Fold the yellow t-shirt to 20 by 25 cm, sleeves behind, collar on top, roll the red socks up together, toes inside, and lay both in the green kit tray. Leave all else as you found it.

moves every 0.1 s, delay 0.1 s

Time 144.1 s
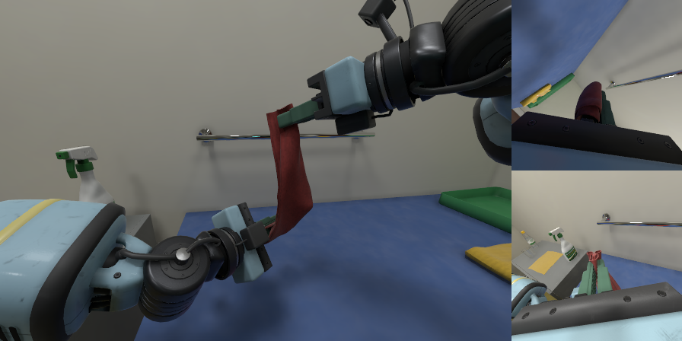C518 R510506330434534567571500570005e610528284 L511554335565514575461421548004e406520271 E492518

L502499502513502512500e502502502
R500501499500500499500 L502500501513502513500
L502499501513502513500e503499501
R500501499500500499500 L502500501513502513500e501504502
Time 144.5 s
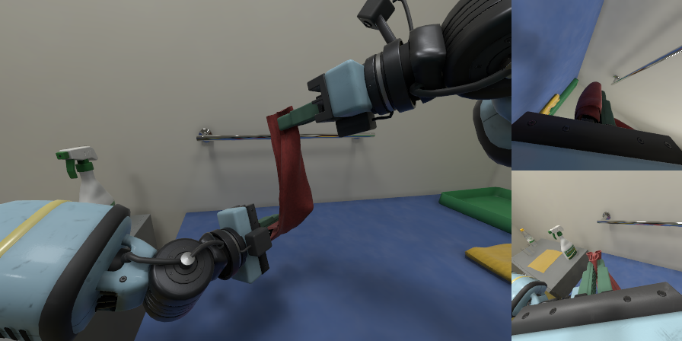C518 R510507330434535567571499570005e611528284 L511554335565511576479408532004e407520271 E492518

R500501499500500499500 L502500502514502512500e500507503
R499501498500500499500 L502499502514502512500e501506503
R499502498500500499500 L502499501513502513500
R500502499500500499500 L502499501514502513500e503499501
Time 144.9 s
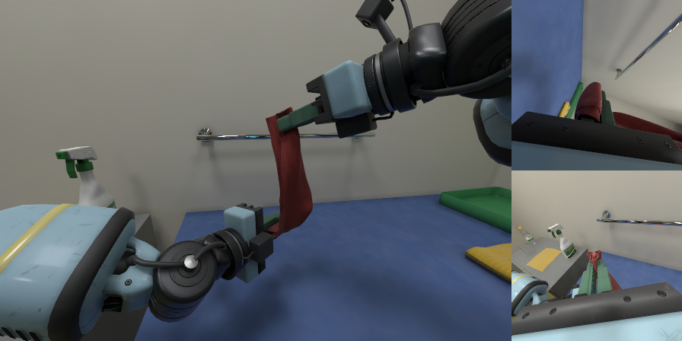C518 R510507329435536567571498570005e610528284 L512553336565508576497401514004e408522272 E492518

R500502499500500499500 L502499502514501512500e502503502
R500502499500501499500 L502500502514501512500
R500502499500501499500 L502499502514501513500e503499501
R500501499500500499500 L502499502514501513500e502502502
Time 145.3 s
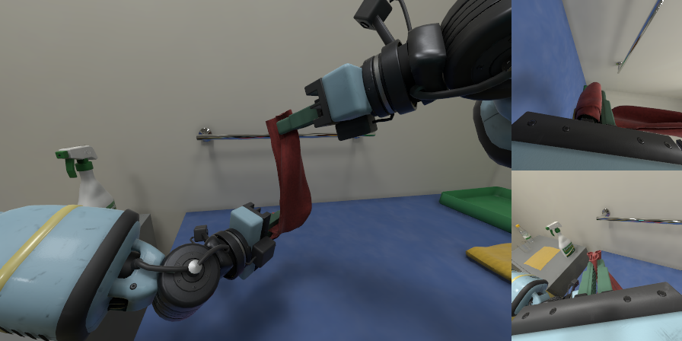C518 R510508329436537567572497570005e610528284 L513553337565505576516402493004e409521272 E492518

R499502499 L502500502513501512500
R499503499500500499500 L502500502514501512500e503502502
R500503499 L502499501514500513500e502503502
R500502499500500499500 L502499501514500513500
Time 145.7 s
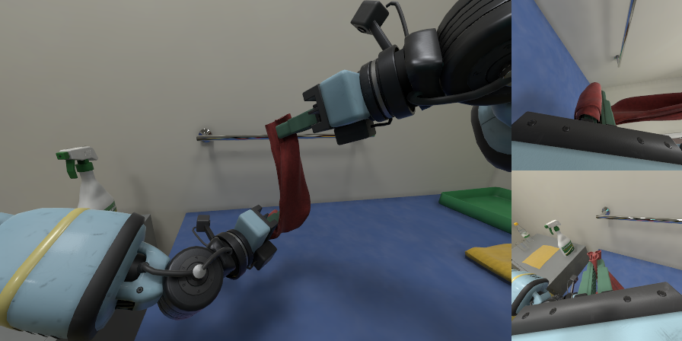C518 R510509329437538567572496570005e610528284 L514553338565502576533410473004e411522273 E492518

R500502499 L502499502514500512500e503499501
R500502499500500499500 L502499502514500512500e502503502
R500503499500501498500 L502500502514500512500
R499503499 L502500502514500512500e503502502
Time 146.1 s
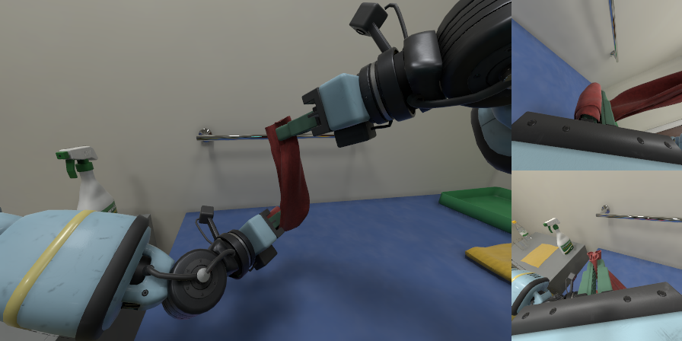C518 R510510328437539568572494570005e610528284 L515552338565498576549424456004e412522274 E492518

R499503499500500499500 L502500501514500513500e501504502
R499503499 L502500501514500512500
R500502499500500499500 L502499502514501512500e502501501
R500502499 L502499502514501512500e501505502
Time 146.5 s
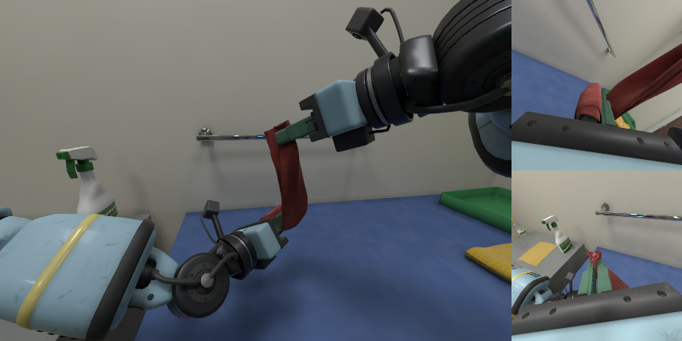C518 R509512328438540568572493569005e610528285 L516552339566494575561445443004e413523275 E492518

R499502499500500499500 L502499502514500512500
R499503500 L502499501515500512500e503503502
R500503500500500499500 L503499501515500512500e500505502
R500503499500501499500 L502500501514500512500
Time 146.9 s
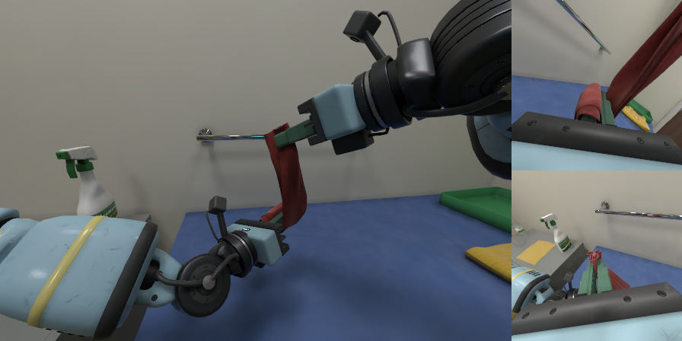C518 R509513328439541568572492569005e609528285 L517551340567491573568470433004e414524275 E492518

R499502499500501499500 L502500501514500512500
R499502499500500499500 L502499501514500512500e504500501
R500503500500500499500 L502499502514499511500e501505502
R500503501500500499500 L502500502514499511500
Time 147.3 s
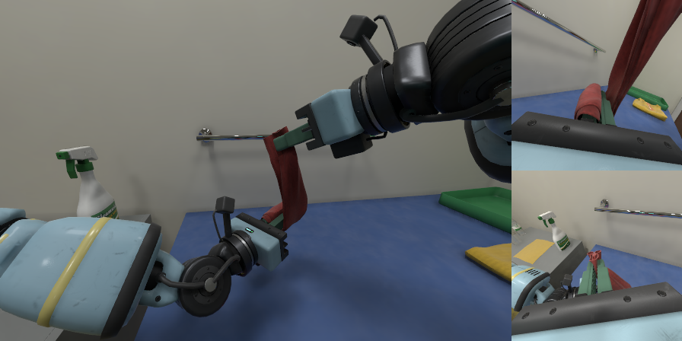C518 R509514328440542568572491569005e609527285 L517551340569488571571497430004e415524276 E492518

R500502501500500499500 L502500501513499510500e502504502
R500502500500500499500 L501500501511499508500e498508502
L500500501506500505500
L500500501502500502500
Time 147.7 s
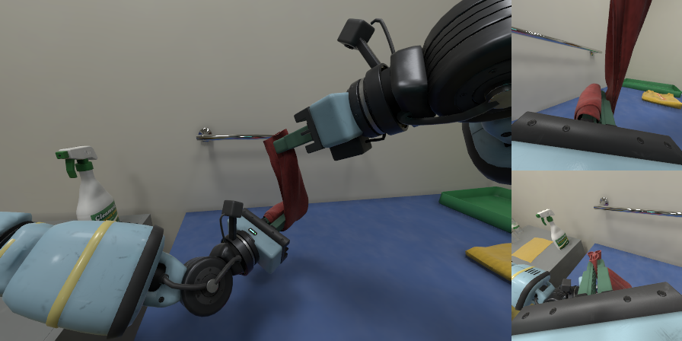C518 R509515328441543569572490568005e609527285 L518550341570485570571518432004e415526276 E492518

hold
hold
hold
R499501502499500499500 L500501499501500501500
R497501503498500499500 L500501499502500502500
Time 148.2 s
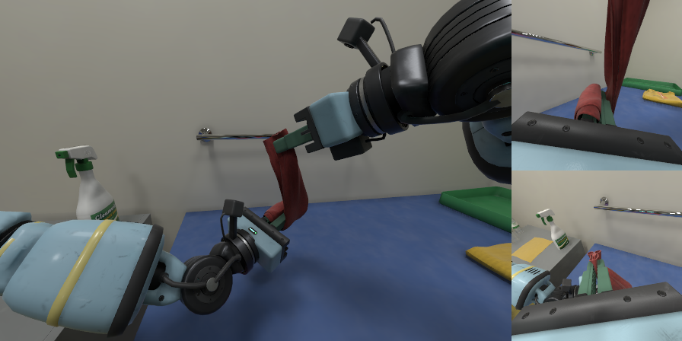C518 R509515328441543569572490568005e609527285 L518550341570485570571519432004e415526276 E492518

R496502505498500499500 L500501499503499503500
R496503506497501498500e495495502 L501501499503499504500
R496504506497501498500 L501501498503500504500
R495504506497500498500 L500500498504500504500
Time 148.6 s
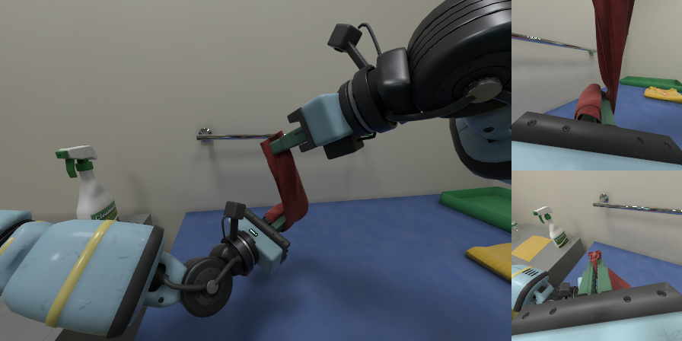C518 R507517330442547567572491568005e607527286 L518551340570485570571524434004e416525276 E492518

R494507508496500497500 L500502498504499505500e501500500
R494508508495500497500 L501501498505499505500e499501500
R494508508495500497500 L501501498505499506500e499501500
R495508508496501496500 L501500498505499506500e500500500
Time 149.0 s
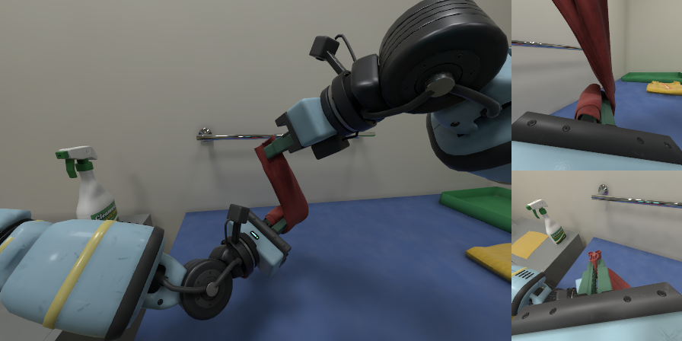C518 R505519333445553564572492569005e603526288 L519551339570486570570532436004e416524276 E492518

R495510508495501496500 L502501497505499506500e498501500
R495510508495500496500 L501501497506500507500
R495511508495500496500 L501501497506500507500e499501500
R496511508494501496500 L501501497506499507500
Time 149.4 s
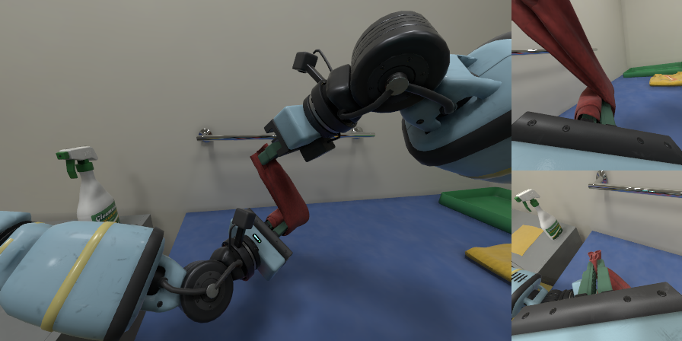C518 R503523336448560561572493569005e598525290 L519552338571487569567543439004e415525276 E492518

R496512508494501496500 L501502497506499507500
R496512507494500496500 L502501497506499507500e500500500
R497513506494500496500 L502501497506499507500e498505501
R498513505494501496500 L501501497506500508500
